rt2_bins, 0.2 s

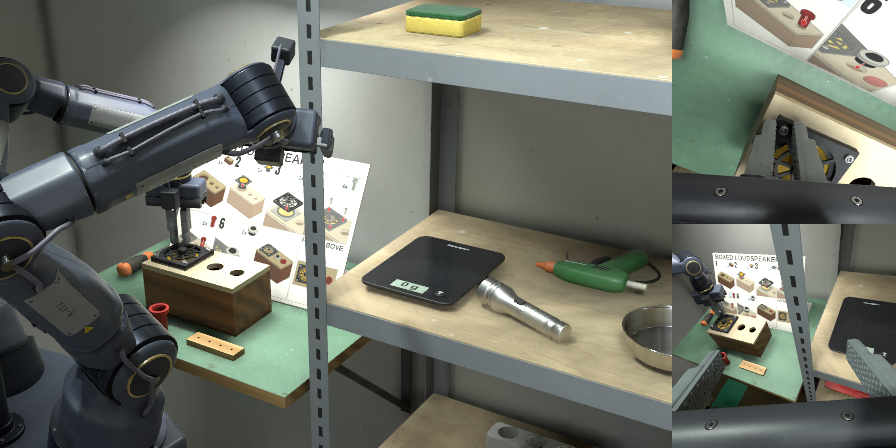R 298 -283 480, 72 48 -50, 51 -86 -9, 110. L 550 225 123, 0 0 -100, 46 -89 0, 14. Base. Camera -610 -1095 876, 72 57 -39, 62 -79 -2

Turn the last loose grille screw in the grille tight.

0 128 128 128 128 128 128 0 127 128 135 127 127 135 223 128 128 128
